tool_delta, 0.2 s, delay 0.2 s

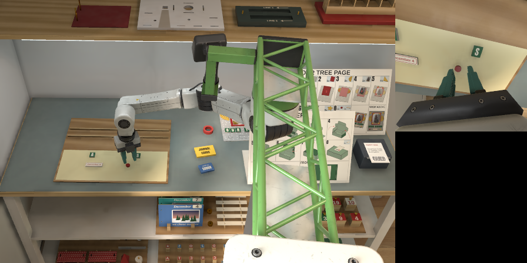R -236 1377 1264, 0 100 0, 92 0 39, 31. Base. Camera 2225, 2 69 72, 100 -3 0

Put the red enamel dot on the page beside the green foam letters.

R500492502 B500500500
